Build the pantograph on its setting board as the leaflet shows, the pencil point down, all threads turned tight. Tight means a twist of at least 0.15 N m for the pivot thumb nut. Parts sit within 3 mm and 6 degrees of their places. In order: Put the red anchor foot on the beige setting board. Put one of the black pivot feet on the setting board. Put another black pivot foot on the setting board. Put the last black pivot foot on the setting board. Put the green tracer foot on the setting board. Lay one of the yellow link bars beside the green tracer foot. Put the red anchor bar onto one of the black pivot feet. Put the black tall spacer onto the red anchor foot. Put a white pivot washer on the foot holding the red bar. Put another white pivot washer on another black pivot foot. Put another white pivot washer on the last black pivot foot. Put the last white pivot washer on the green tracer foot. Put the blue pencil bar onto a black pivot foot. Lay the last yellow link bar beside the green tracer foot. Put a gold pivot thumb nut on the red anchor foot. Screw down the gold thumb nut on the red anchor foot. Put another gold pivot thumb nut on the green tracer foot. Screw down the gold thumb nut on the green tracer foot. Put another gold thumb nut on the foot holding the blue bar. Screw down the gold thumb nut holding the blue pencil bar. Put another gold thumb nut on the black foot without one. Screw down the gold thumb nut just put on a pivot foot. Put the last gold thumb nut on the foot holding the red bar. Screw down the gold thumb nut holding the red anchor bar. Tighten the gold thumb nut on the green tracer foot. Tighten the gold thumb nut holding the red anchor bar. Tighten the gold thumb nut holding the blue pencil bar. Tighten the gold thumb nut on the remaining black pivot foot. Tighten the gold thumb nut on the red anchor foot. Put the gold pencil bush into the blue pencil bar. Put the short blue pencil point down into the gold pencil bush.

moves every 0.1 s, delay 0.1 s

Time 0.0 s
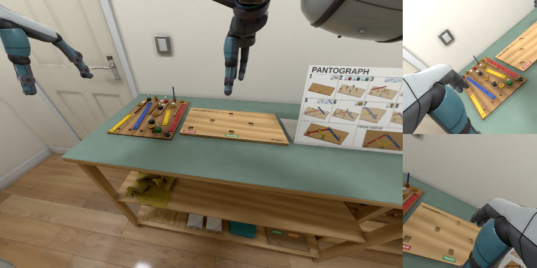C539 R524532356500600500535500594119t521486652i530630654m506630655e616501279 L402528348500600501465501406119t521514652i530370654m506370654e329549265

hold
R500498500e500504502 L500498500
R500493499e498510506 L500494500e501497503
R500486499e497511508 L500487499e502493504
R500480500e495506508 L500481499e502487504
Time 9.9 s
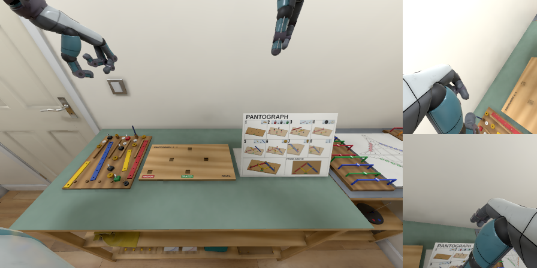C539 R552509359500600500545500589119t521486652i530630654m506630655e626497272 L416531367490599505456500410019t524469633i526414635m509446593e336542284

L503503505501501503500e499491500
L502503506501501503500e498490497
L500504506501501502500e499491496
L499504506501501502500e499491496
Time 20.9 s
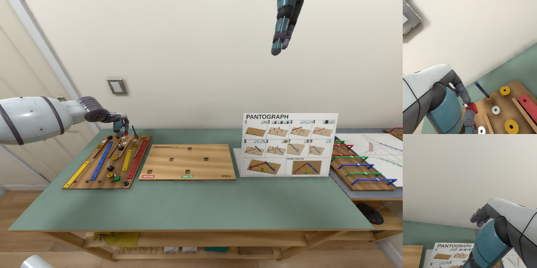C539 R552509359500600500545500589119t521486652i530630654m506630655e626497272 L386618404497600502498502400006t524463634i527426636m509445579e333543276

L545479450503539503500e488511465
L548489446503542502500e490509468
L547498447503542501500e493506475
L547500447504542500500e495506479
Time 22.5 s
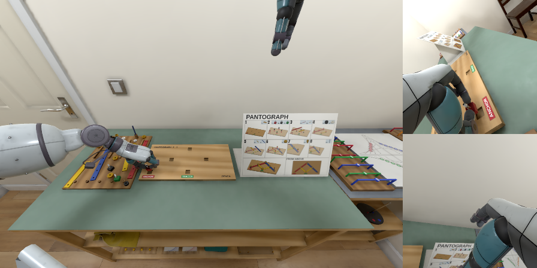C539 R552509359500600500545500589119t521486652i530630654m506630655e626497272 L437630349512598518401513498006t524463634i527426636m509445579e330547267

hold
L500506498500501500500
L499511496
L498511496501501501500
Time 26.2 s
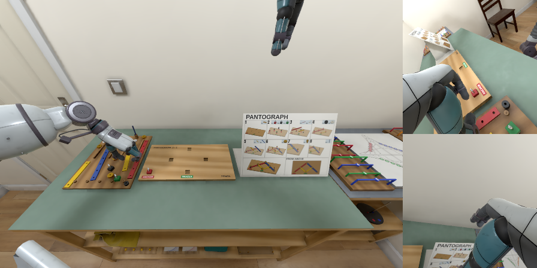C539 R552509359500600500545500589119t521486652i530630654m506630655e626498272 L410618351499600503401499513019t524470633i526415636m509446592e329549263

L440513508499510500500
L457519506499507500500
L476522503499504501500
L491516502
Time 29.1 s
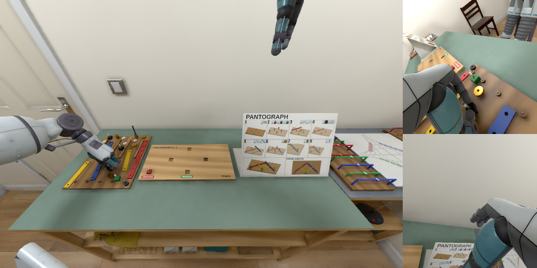C539 R552509359500600500545500589119t521486652i530630654m506630655e626497272 L387636353500600502403500525007t524463633i527427636m509446593e329548264

Lt502486494i503513492
Lm500500496
Lt502484493i503515492m500500496
Lm500500496
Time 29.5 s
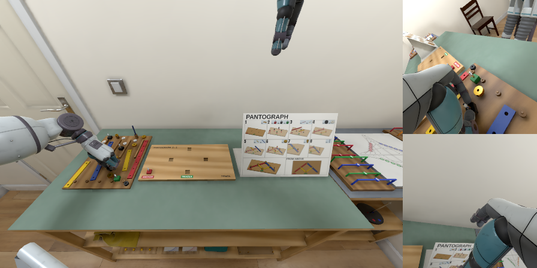C539 R552509359500600500545500589119t521486652i530630654m506630655e626497272 L387636353500600502403500525006t524463634i528427636m509446587e329548264

Lm500500496
hold
L501494500m500500496
L502482501
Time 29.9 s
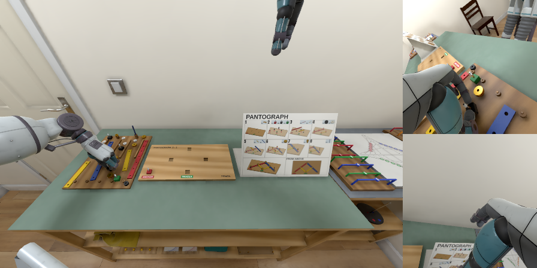C539 R552509359500600500545500589119t521486652i530630654m506630655e626497272 L387636353500600502403500525006t524463634i528427636m509446583e329548263

L511471503501499499500m500500497
L526465505501496498500m500499498
L543469508502494496500
L555478511502493496500
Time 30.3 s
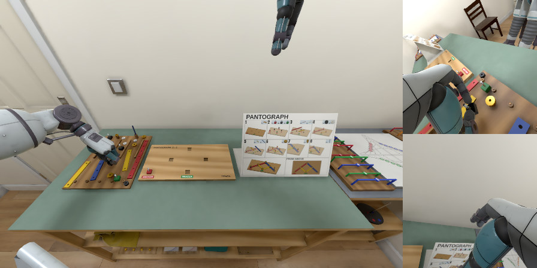C539 R552509359500600500545500589119t521486652i530630654m506630655e626497272 L396623355503600504402502521006t524463634i528427636m509445580e329548263

L561489513503492495500m500499499e505496518
L564496514503491495500e507496523
L565500514504491494500e508495525
L566501513504491495500
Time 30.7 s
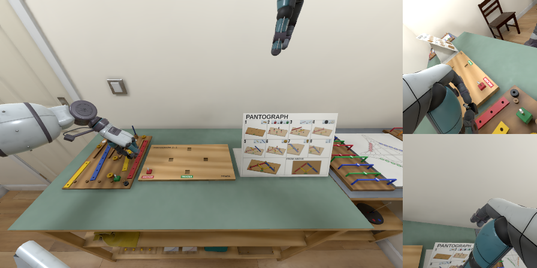C539 R552509359500600500545500589119t521486652i530630654m506630655e626497272 L421620361508599508401507510007t524463634i528427636m509444579e331546272

L565502513504490495500
L565503513504491495500
L562507513505491495500
L557513512505492495500
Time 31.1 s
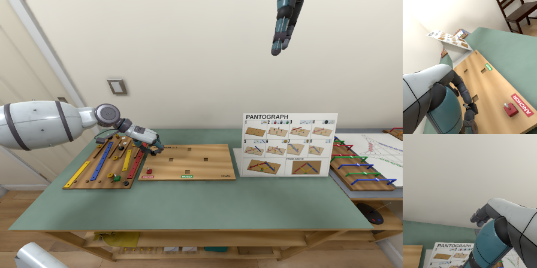C539 R552509359500600500545500589119t521486652i530630654m506630655e626497272 L447622366512598514401512498007t524463634i528428636m509444579e337542287

L544519508504494496500
L526522505503496497500t504484493i501514493
L511519502
hold
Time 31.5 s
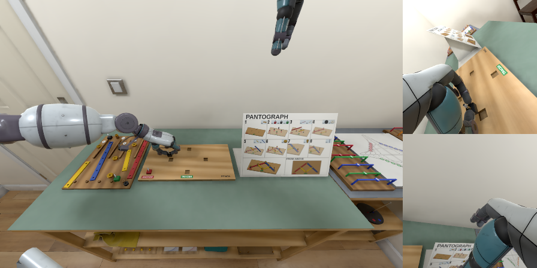C539 R552509359500600500545500589119t521486652i530630654m506630655e626497272 L459629369514597518402516492007t525463634i527427636m509444579e342541296

L500503500
hold
hold
L500503499500503501500
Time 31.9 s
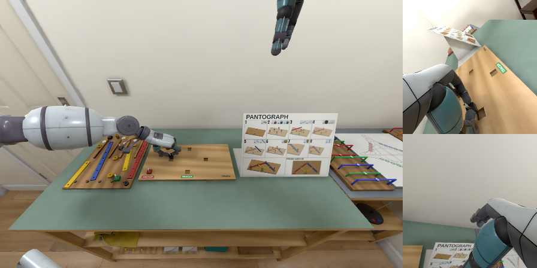C539 R552509359500600500545500589119t521486652i530630654m506630655e626497272 L460629369515597519402516492007t526463634i527427636m509444579e343541296

L500504498500506503500
L500505497500508504500
L500505497500508504500
L500507498500507503500
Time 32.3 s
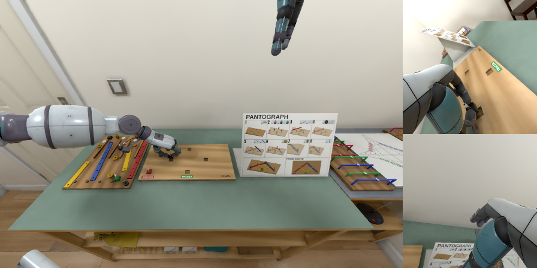C539 R552509359500600500545500589119t521486652i530630654m506630655e626497272 L459631368512598518401512502007t526463634i527427636m509444579e344541299

L500509498500505503500
L498507498
L497504497
L497501498t501483492
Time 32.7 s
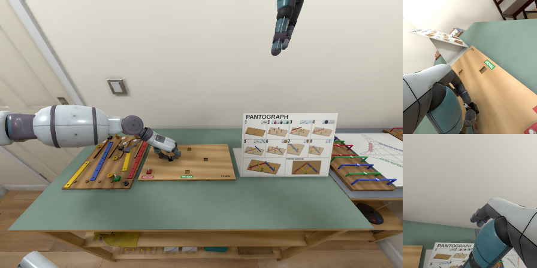C539 R552509359500600500545500589119t521486652i530630654m506630655e626497272 L459634367510598517401509506007t526463634i527427636m509444579e345541300

L499501499499500501500
L499502500498500503500
L500502500497500504500
L500502500496500503500
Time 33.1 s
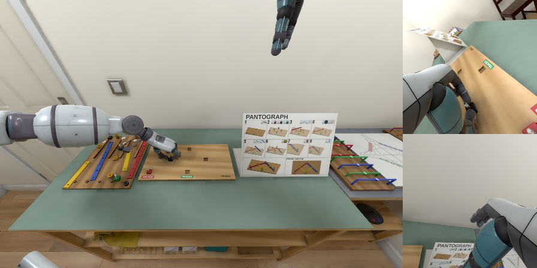C539 R552509359500600500545500589119t521486652i530630654m506630655e626497272 L459634367508599515400507506007t526462634i526427637m509444579e346541301

L500503500496500503500
L500503500496500503500
L500502500496500504500
L500502500496500504500
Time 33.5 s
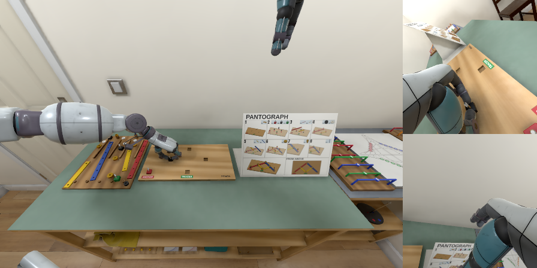C539 R552509359500600500545500589119t521486652i530630654m506630655e626497272 L459635367504599510400503506007t526462634i526426637m509444579e348540304

L500503501496500504500
L500503501496500504500
L501503501496500504500
L501502500497500504500
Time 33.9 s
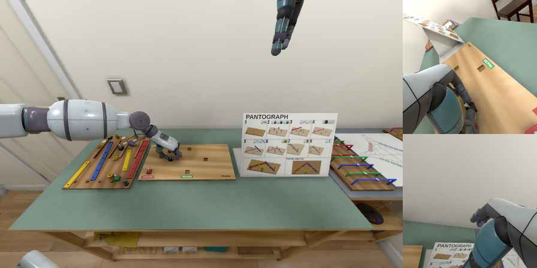C539 R552509359500600500545500589119t521486652i530630654m506630655e626497272 L459636367498600505400498505007t526462634i526427637m509444579e351539308

L501503501497500504500
hold
hold
hold
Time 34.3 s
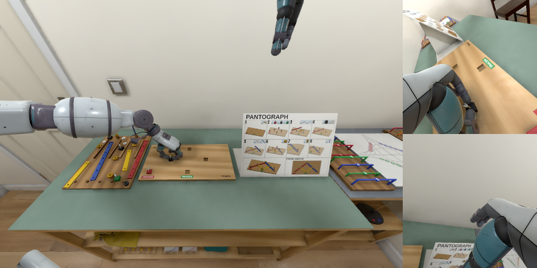C539 R552509359500600500545500589119t521486652i530630654m506630655e626497272 L459636368495600502400495505007t526463634i527427637m509444579e353539310

hold
L500502499499499500500t500492496i502508496
Lt500501500i500501500
Li500499500
Lt500501500
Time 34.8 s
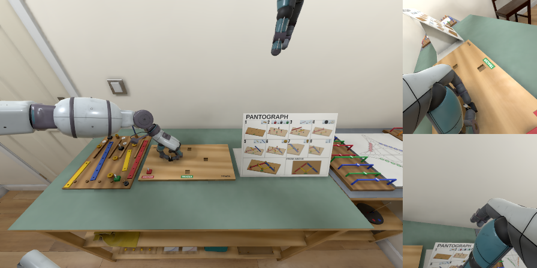C539 R552509359500600500545500589119t521486652i530630654m506630655e626497272 L459636367495600501400495505007t525463634i527427637m509444579e353539310

Lt500501500i499498500
L499498500t500502500i500498500
L499487501t500505500i499494500m500500501e497493497
L496474502500498500500t500507501i499490499m500501506
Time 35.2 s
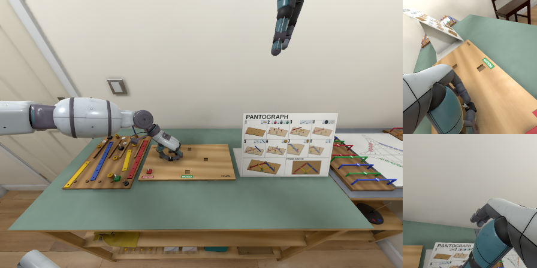C539 R552509359500600500545500589119t521486652i530630654m506630655e626497272 L459635367495600501400495505011t525465634i526424637m509444579e352538310

L482464505500491500500t499507500i499490499m500502509
L464462509500481499500t499503499m500502509
L447471513501472498500t499500498m500500507
L437482516501466498500t499498499m500499505
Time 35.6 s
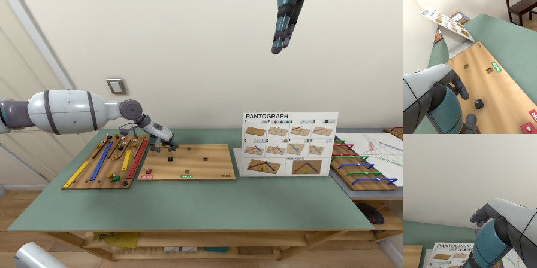C539 R552508359500600500545500589119t521486652i530630654m506630655e626497272 L447620371496600501402497482020t525471634i525414636m509447589e342538296

L432493517500463498500
L431497519500462498500t500499500m500500502
L431500519501462499500m500500501
L430501519502462499500
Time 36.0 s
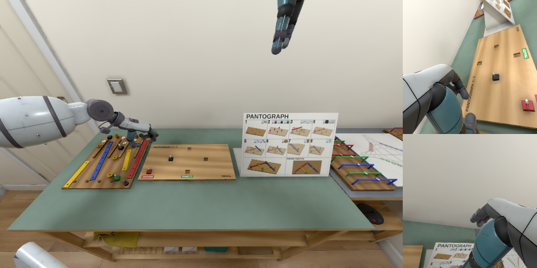C539 R552508359500600500545500589119t521486652i530630654m506630655e626497272 L420618377500600499423499436019t524469633i525414636m509446592e332544274

L430502518502462500500e489514460
L430503518502462500500e491513466
L434507518502463500500e494511474
L439515515501467500500e496506482
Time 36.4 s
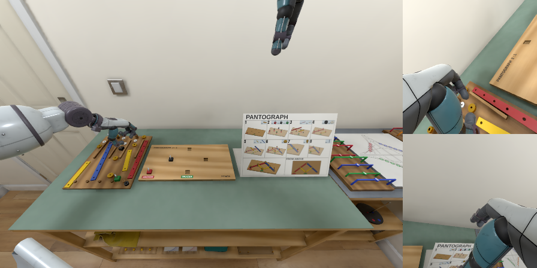C539 R552509359500600500545500589119t521486652i530630654m506630655e626498272 L392620384501600501465501406019t524469633i525414636m509446593e328550261

L457519512501476500500
L476522507501486501500
L491517503
hold
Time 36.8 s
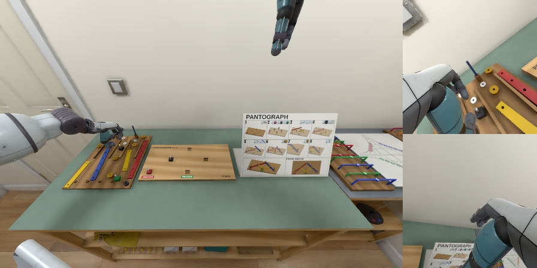C539 R552509359500600500545500589119t521486652i530630654m506630655e626497272 L380628387502600502488502401019t524469633i525414636m509446593e328550259

hold
hold
hold
L504511499500500502500
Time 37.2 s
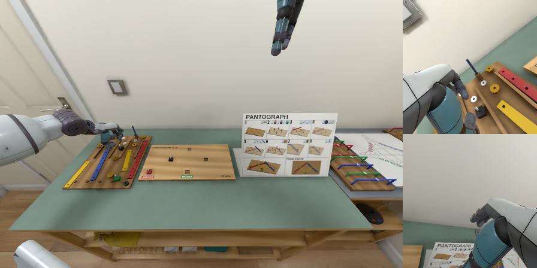C539 R552509359500600500545500589119t521486652i530630654m506630655e626497272 L380628388501600502488503401019t524469633i525414636m509446593e328550259

L508520498499501503500
L508524498
L503518500
L500511500
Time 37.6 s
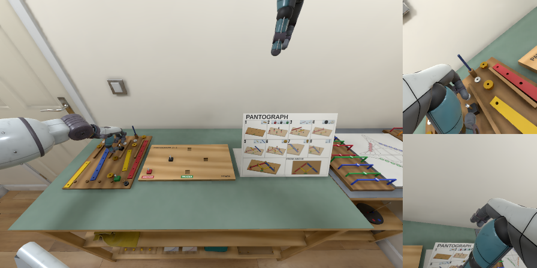C539 R552509359500600500545500589119t521486652i530630654m506630655e626497272 L382635387498600501487501401019t524469633i525414636m509446593e329549263

hold
hold
hold
hold
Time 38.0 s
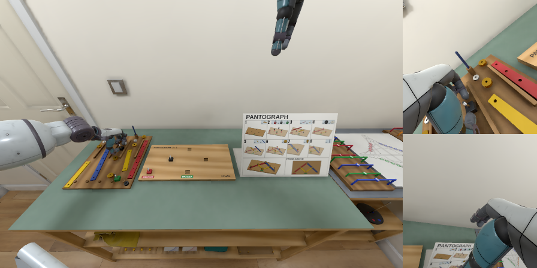C539 R552509359500600500545500589119t521486652i530630654m506630655e626497272 L382636387498600502487501401019t524469633i525414636m509446593e329549263

hold
Lt500499500i500502500
Lt500496500i501506500
hold
Lt500496500i501506500
Li501506500
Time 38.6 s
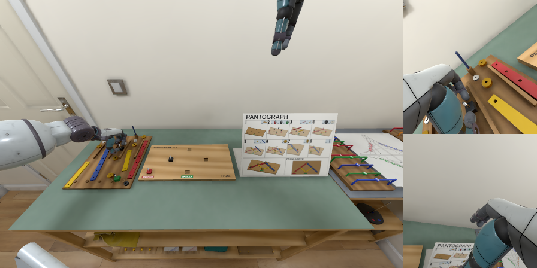C539 R552509359500600500545500589119t521486652i530630654m506630655e626497272 L382636387498600502487501401013t524466633i526419636m509446593e329549263

Li501505500
Lt500498500i501506500
Lt500497500i500505500
Lt500496500i500505500
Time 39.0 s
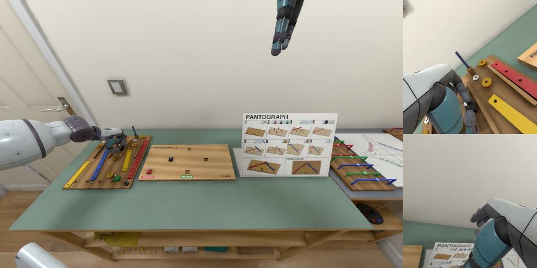C539 R552509359500600500545500589119t521486652i530630654m506630655e626497272 L382636387498600502487501401007t524463633i527426636m509446593e329549263

Lt500501499i500501499
Lt500496497i501506496m500500498
Lt501490495i502510494m500501496
Lt501486494i502513493
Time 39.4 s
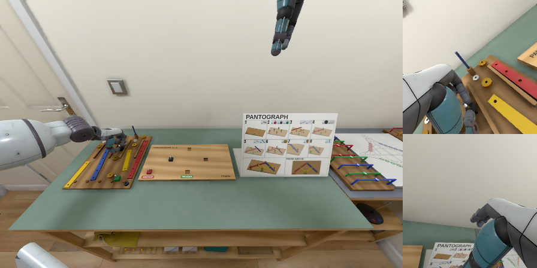C539 R552509359500600500545500589119t521486652i530630654m506630655e626497272 L382636387498600502487501401007t524464633i527427635m509446592e329549263

Lm500500496
Lt502484494i503514493m500500496
Lm500500496
Lt502484493m500500496
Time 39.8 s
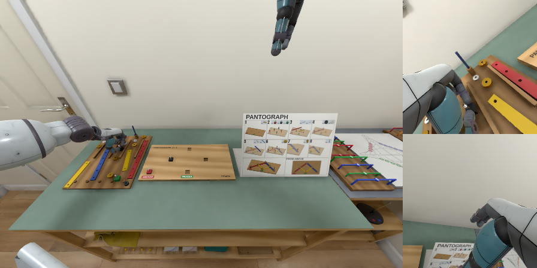C539 R552509359500600500545500589119t521486652i530630654m506630655e626497272 L382636387498600502487501401007t524464634i527427636m509446586e329549263

hold
L501494500m500500496
L503481500e499503495
L515469500501499501500m500499497e500504498
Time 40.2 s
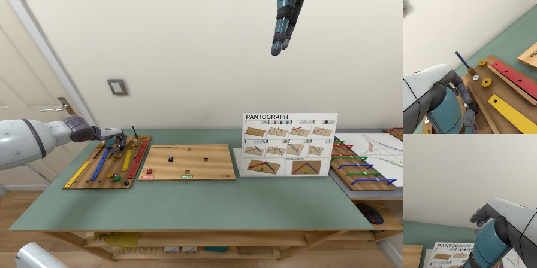C539 R552509359500600500545500589119t521486652i530630654m506630655e626497272 L382635387498600502487501401006t524463634i528427636m509446582e329549262

L533465499502498502500e502501507
L551469500503496502500e505494520
L563481500503496503500m500499498e510489535
L569491501503495503500
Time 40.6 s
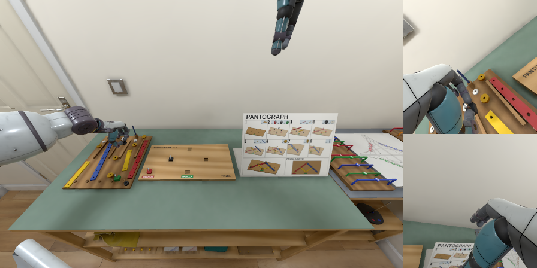C539 R552509359500600500545500589119t521486652i530630654m506630655e626497272 L396622387496600505491504401007t524463634i528427636m509445580e330548269

L572498500503495503500
L572500500503495503500
L573500499504496503500
L573500500504496503500e542476570
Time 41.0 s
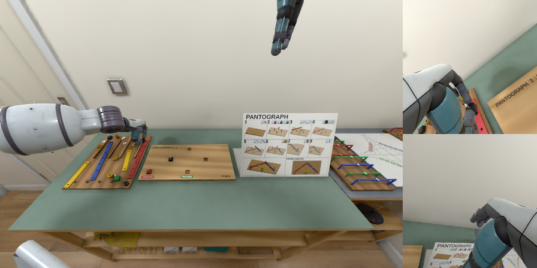C539 R552509359500600500545500589119t521486652i530630654m506630655e626497272 L425621387492599508497508400007t524463634i528427636m509444578e340540292

L573500500504495504500
L572499501504495504500
L573503499503495503500e565487567
L569507500503495503500e567490561
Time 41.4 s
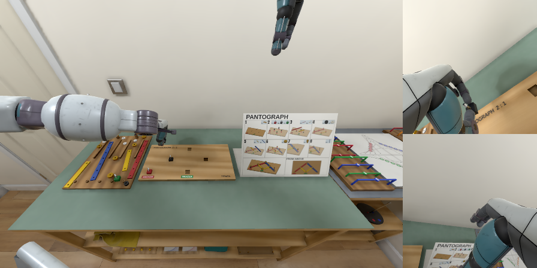C539 R552509359500600500545500589119t521486652i530630654m506630655e626497272 L453621388487598513503514401007t524463634i528427636m509444578e362532320

L565511500503496503500e569495554
L551517500502497503500e559504541
L531521500e539507525
L512520500501499501500
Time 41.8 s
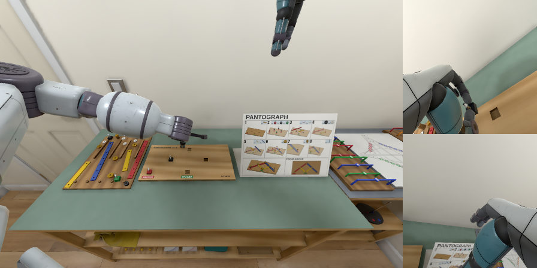C539 R552509359500600500545500589119t521486652i530630654m506630655e626498272 L477626388482597516508517402007t524463634i528427636m509444578e385533337

L502509500
hold
L499500499
hold
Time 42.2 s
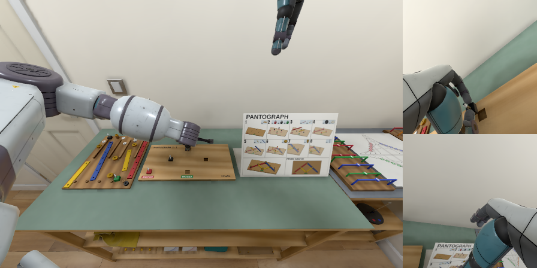C539 R552509359500600500545500589119t521486652i530630654m506630655e626497272 L479630388482597516508518402007t524463634i528427636m509444578e387533338

hold
hold
L503504499499499499500
L507508497499498499500
